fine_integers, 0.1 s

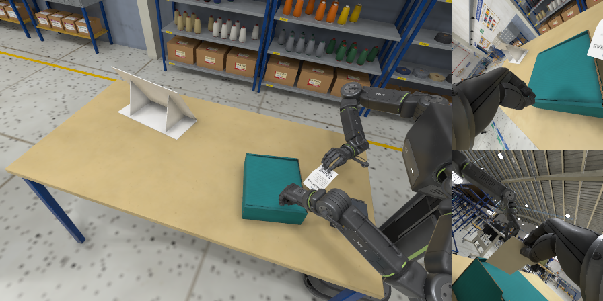R 395 89 202, 50 68 -53, 32 42 85, 0, tips 13 34 103, 18 43 105, 3 44 104, -10 42 101, -23 40 92. L 524 281 195, 14 -9 -99, -78 61 -16, 0, tips 12 -34 104, 18 -42 105, 4 -41 105, -10 -42 102, -23 -44 92. Base. Camera 634 799 906, 16 -68 -72, -95 -30 7
39528,8935,20244,7881,23827,13278,0,1299,3425,10337,1788,4256,10532,301,4449,10422,-991,4244,10148,-2328,4041,9173,52358,28130,19463,-13348,27357,-2140,0,1198,-3449,10447,1785,-4204,10539,366,-4114,10514,-1036,-4241,10237,-2299,-4362,9208,0,0,0

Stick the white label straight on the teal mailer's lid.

44527,10029,20207,10419,22027,12260,56,1396,4234,10089,1710,3613,10217,319,4266,10334,-1030,4274,10165,-2331,4035,9172,53971,27351,19527,-11862,28329,-1430,0,1284,-3857,10331,1741,-3875,10499,380,-3966,10427,-1036,-4289,10233,-2305,-4434,9207,0,-1,-1
